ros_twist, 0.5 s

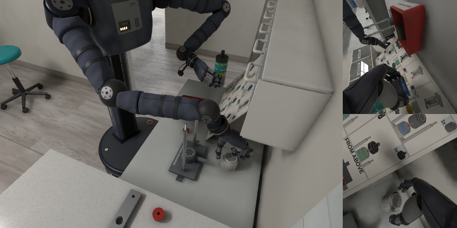R 698 -19 60, 13 -13 -98, 66 75 -1, 72, tips 15 3 125, 24 90 125, 6 90 125, -10 40 66, -21 39 59. L 419 263 114, 74 59 -34, -62 78 0, 49, tips 16 -14 125, 21 -78 126, 4 -78 125, -12 -77 122, -27 -76 109. Camera 865 -474 661, -53 51 -68, 69 72 0

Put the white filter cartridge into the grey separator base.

right_twist: {linear: {x: 0.000, y: -0.001, z: -0.042}, angular: {x: 0.00, y: 0.00, z: 0.00}}
right_gripper: {position: 0.068}
right_thumb: {thumb_x: 0.000, thumb_y: 0.007, thumb_z: 0.000}
right_index: {index_x: 0.000, index_y: -0.008, index_z: 0.000}
right_middle: {middle_x: 0.000, middle_y: -0.008, middle_z: 0.000}
right_ring: {ring_x: 0.000, ring_y: 0.000, ring_z: 0.000}
right_little: {little_x: 0.000, little_y: 0.000, little_z: 0.000}
left_twist: {linear: {x: 0.000, y: 0.000, z: 0.000}, angular: {x: 0.00, y: 0.00, z: 0.00}}
left_gripper: {position: 0.035}
left_thumb: {thumb_x: 0.000, thumb_y: 0.000, thumb_z: 0.000}
left_index: {index_x: 0.000, index_y: 0.000, index_z: 0.000}
left_middle: {middle_x: 0.000, middle_y: 0.000, middle_z: 0.000}
left_ring: {ring_x: 0.000, ring_y: 0.000, ring_z: 0.000}
left_little: {little_x: 0.000, little_y: 0.000, little_z: 0.000}
